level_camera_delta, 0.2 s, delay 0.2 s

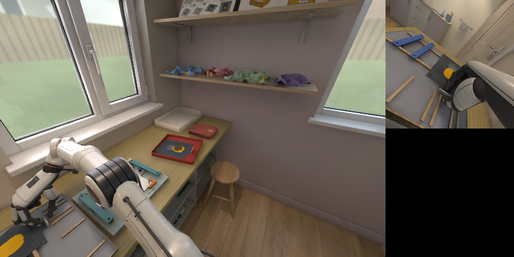R -610 615 354, -7 99 -11, -51 -13 -85, 15, tips 22 48 177, 34 84 178, 9 86 178, -14 57 94, -30 56 85. Base. Camera 1452, 0 49 87, 100 0 0

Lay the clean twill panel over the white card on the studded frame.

R500504499500500500485t500508500i500490500m500493501r500500499l500500500 B500500500
